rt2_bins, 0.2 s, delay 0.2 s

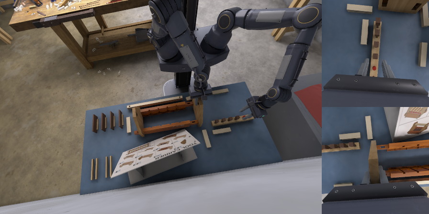R 438 -47 156, 22 0 -98, 0 -100 0, 18. L 536 198 98, 0 -34 -94, -100 0 0, 38. Base. Camera 794 -241 947, -43 -3 -90, 15 98 -10

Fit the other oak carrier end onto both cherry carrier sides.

0 128 113 128 126 128 128 255 128 128 128 128 128 128 167 128 128 128
